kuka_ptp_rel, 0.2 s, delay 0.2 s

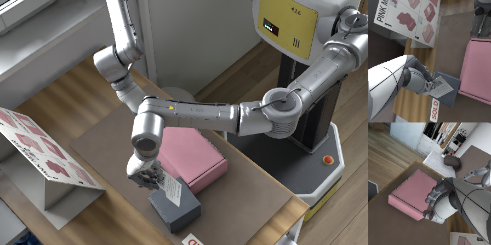R joints 89 60 -84 102 124 -50 -36, 624 -124 166, -7 1 -100, 9 100 1, 20, tips 16 33 134, 25 69 135, 7 68 135, -12 69 131. L joints 92 26 -71 57 89 -87 1, 760 70 204, -30 40 -87, -60 63 50, 0, tips 18 -46 134, 25 -58 136, 7 -59 135, -11 -53 132. Torso joints 693. Base. Camera 1228 713 1591, -39 -43 -82, -70 71 -4

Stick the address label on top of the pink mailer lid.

R: GRIP(20.2)
L: PTP_REL {A1 -0.27, A2 1.28, A3 0.17, A4 7.18, A5 -0.19, A6 -1.70, A7 -7.98}
